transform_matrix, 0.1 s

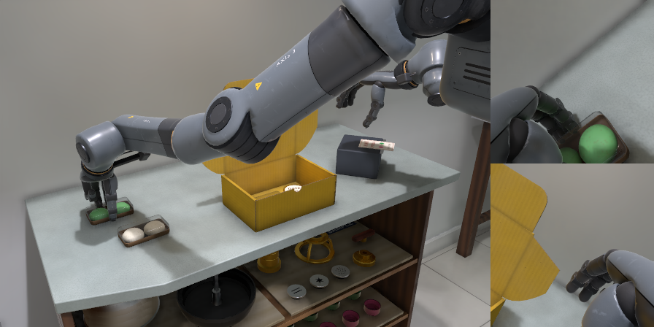R 519 -1 196, 29 26 -92, 89 28 36, 66, tips 17 5 124, 27 88 125, 6 88 125, -16 89 121. L 588 600 20, -1 0 -100, -98 -20 1, 52, tips 17 -12 124, 27 -81 125, 6 -80 124, -13 -40 65. Base. Camera -350 587 522, 86 -30 -41, -34 -94 -2
right matrix: -0.353 0.890 0.288 0.519 0.923 0.282 0.260 -0.001 0.150 0.358 -0.922 0.196; gripper: 0.066; thumb: 0.017 0.005 0.124; index: 0.027 0.088 0.125; middle: 0.006 0.088 0.125; ring: -0.016 0.089 0.121
left matrix: 0.204 -0.979 -0.008 0.588 -0.979 -0.204 -0.003 0.600 0.001 0.009 -1.000 0.020; gripper: 0.052; thumb: 0.017 -0.012 0.124; index: 0.027 -0.081 0.125; middle: 0.006 -0.080 0.124; ring: -0.013 -0.040 0.065
base: 0.000 0.000 0.000

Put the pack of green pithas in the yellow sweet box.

right matrix: -0.353 0.890 0.288 0.519 0.923 0.282 0.260 -0.001 0.151 0.358 -0.922 0.196; thumb: 0.017 0.005 0.123; middle: 0.006 0.089 0.125; ring: -0.017 0.088 0.121
left matrix: 0.205 -0.979 -0.008 0.589 -0.979 -0.205 -0.003 0.600 0.001 0.008 -1.000 0.020; gripper: 0.037; thumb: 0.017 -0.022 0.123; index: 0.027 -0.076 0.124; middle: 0.006 -0.074 0.123; ring: -0.013 -0.040 0.062
